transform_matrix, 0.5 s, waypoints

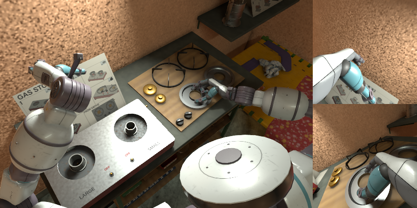R 669 -302 26, 28 78 -56, 94 -34 0, 42, tips 23 14 153, 23 99 155, 9 54 88. L 737 280 412, 70 -38 -61, -55 -83 -11, 119, tips 21 13 152, 30 -130 154, 6 -130 154. Camera 64 254 1013, 52 -27 -81, -44 -90 2
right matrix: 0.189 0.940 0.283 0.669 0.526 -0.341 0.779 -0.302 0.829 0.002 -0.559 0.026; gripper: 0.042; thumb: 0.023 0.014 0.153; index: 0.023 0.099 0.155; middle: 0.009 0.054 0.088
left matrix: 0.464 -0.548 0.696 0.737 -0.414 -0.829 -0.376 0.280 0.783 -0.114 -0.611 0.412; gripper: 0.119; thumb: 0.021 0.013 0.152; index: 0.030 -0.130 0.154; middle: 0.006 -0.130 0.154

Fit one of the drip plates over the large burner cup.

right matrix: 0.175 0.953 0.248 0.662 0.534 -0.303 0.790 -0.261 0.828 -0.005 -0.561 0.089; gripper: 0.027; thumb: 0.022 0.028 0.152; index: 0.023 0.084 0.154; middle: 0.009 0.054 0.080
left matrix: 0.464 -0.548 0.696 0.738 -0.414 -0.829 -0.376 0.280 0.783 -0.114 -0.612 0.412
